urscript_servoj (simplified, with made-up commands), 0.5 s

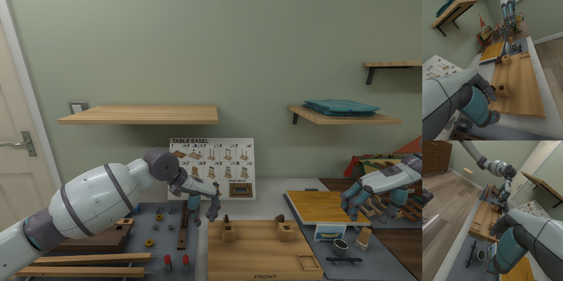R joints 93 69 -53 86 117 -83 -66, 701 -457 990, 3 7 -100, 18 98 7, 63, tips 22 17 153, 33 99 155, 9 101 155. L joints 93 36 -59 98 77 -69 -5, 763 23 923, -5 -4 -100, -51 86 -1, 26, tips 21 -35 154, 30 -81 155, 6 -81 155. Torso joints 398. Base. Head 0 20. Camera 241 1 1389, 94 0 -34, 0 -100 0
right: servoj([1.6169, 1.2115, -0.9170, 1.5012, 2.0401, -1.4480, -1.1527])
right: rq_move(120)
right: set_thumb([0.022, 0.017, 0.153])
right: set_index([0.033, 0.099, 0.155])
right: set_middle([0.009, 0.101, 0.155])
left: servoj([1.6298, 0.6199, -1.0355, 1.7051, 1.3356, -1.2083, -0.0866])
left: rq_move(199)
left: set_thumb([0.021, -0.035, 0.154])
left: set_index([0.030, -0.081, 0.155])
left: set_middle([0.006, -0.081, 0.155])
set_torso([0.398])
set_base([0.000, 0.000, 0.0000])
set_head([0.0006, 0.3504])

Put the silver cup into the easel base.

right: servoj([1.5795, 1.0812, -0.9867, 1.3941, 1.9528, -1.4885, -1.3479])
right: rq_move(143)
right: set_thumb([0.022, 0.025, 0.152])
right: set_index([0.033, 0.093, 0.154])
right: set_middle([0.009, 0.094, 0.153])
left: servoj([1.5962, 0.7451, -1.0350, 1.8910, 1.1317, -1.2674, 0.3611])
set_base([0.000, 0.000, -0.0003])
set_head([-0.0017, 0.3513])
